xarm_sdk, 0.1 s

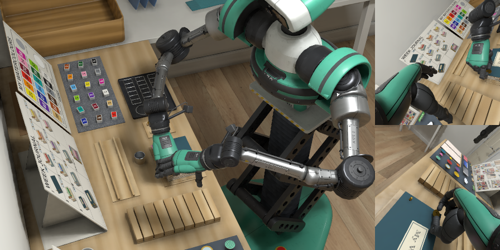R 461 -60 39, 2 4 -100, 32 95 4, 5, tips 18 32 106, 18 61 107, 6 44 65, -10 42 58, -21 41 52. L 539 90 206, 12 -19 -98, -56 80 -22, 96, tips 15 12 123, 21 -106 124, 4 -106 125, -13 -107 122, -28 -104 102. Base. Camera 1242 1022 1553, -44 -56 -70, -79 61 1
right.set_servo_cartesian([461.2, -59.7, 39.4, 177.5, 0.3, 161.4])
right.set_gripper_position(49)
right.move_thumb(17.7, 32.2, 106.5)
right.move_index(18.5, 61.2, 107.4)
right.move_middle(6.2, 44.3, 64.6)
right.move_ring(-10.4, 41.8, 57.7)
right.move_little(-21.4, 41.1, 52.4)
left.set_servo_cartesian([539.1, 90.0, 206.1, -167.3, -0.7, -144.8])
left.set_gripper_position(850)
left.move_thumb(15.1, 12.0, 123.1)
left.move_index(21.1, -105.7, 124.2)
left.move_middle(4.0, -106.2, 125.3)
left.move_ring(-12.5, -106.9, 121.5)
left.move_little(-28.1, -104.4, 102.2)
base.move(0.0, 0.0, 0.0)

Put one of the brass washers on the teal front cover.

right.set_servo_cartesian([460.4, -60.0, 35.0, 177.5, 0.4, 161.3])
right.set_gripper_position(0)
right.move_thumb(18.0, 35.5, 104.7)
right.move_index(19.0, 58.0, 105.8)
right.move_ring(-10.2, 41.7, 57.5)
right.move_little(-20.9, 41.1, 52.5)
left.set_servo_cartesian([539.2, 90.0, 206.4, -167.2, -0.7, -144.8])
base.move(0.1, 0.0, 0.0)
